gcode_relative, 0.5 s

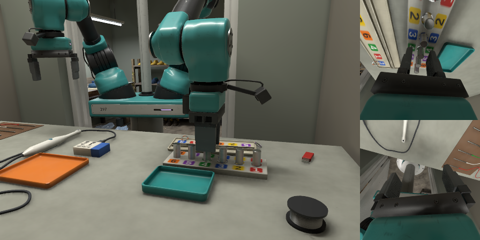R 566 -100 172, 0 0 -100, 31 -95 0, 94. L 761 340 51, 0 -1 -100, 99 -17 0, 34. Camera 1236 352 217, -96 -14 -25, -14 99 -2

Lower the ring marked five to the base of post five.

T2 G91 G1 X-55.4 Y68.9 Z18.0 A-12.4 B1.8 C2.6 S34.0
